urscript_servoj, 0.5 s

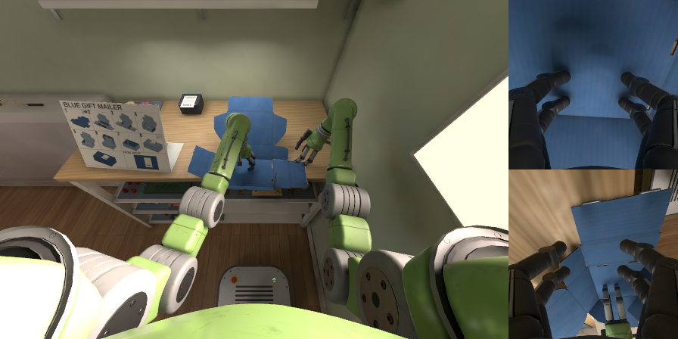R joints 11 13 62 34 75 -141 -118, 593 -209 943, 4 34 -94, -98 19 2, 63, tips 18 -40 146, 18 40 146, -18 40 147, -18 -40 147. L joints -16 15 54 35 46 -129 -28, 583 58 877, 1 0 -100, 0 100 0, 60, tips 18 41 146, 18 -35 146, -18 -39 146, -18 43 147. Torso joints 698. Base. Head 0 55. Camera 103 0 1534, 57 0 -82, 0 -100 0
servoj([0.1878, 0.2299, 1.0897, 0.5893, 1.3169, -2.4551, -2.0578]) # right
rq_move(127) # right
set_thumb([0.018, -0.040, 0.146]) # right
set_index([0.018, 0.040, 0.146]) # right
set_middle([-0.018, 0.040, 0.147]) # right
set_ring([-0.018, -0.040, 0.147]) # right
servoj([-0.2719, 0.2605, 0.9389, 0.6042, 0.8038, -2.2492, -0.4942]) # left
rq_move(134) # left
set_thumb([0.018, 0.041, 0.146]) # left
set_index([0.018, -0.035, 0.146]) # left
set_middle([-0.018, -0.039, 0.146]) # left
set_ring([-0.018, 0.043, 0.147]) # left
set_torso([0.698])
set_base([0.000, 0.000, 0.0000])
set_head([-0.0005, 0.9616])

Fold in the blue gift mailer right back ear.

servoj([0.2509, 0.3771, 0.9053, 0.5318, 1.4035, -2.4377, -2.3199]) # right
rq_move(126) # right
set_thumb([0.018, -0.039, 0.146]) # right
set_index([0.018, 0.039, 0.146]) # right
set_middle([-0.018, 0.041, 0.147]) # right
servoj([-0.2894, 0.2835, 0.9068, 0.5860, 0.7871, -2.2201, -0.4744]) # left
rq_move(114) # left
set_thumb([0.018, 0.040, 0.146]) # left
set_index([0.018, -0.046, 0.148]) # left
set_middle([-0.018, -0.043, 0.147]) # left
set_ring([-0.018, 0.035, 0.147]) # left
set_base([0.000, 0.000, -0.0002])
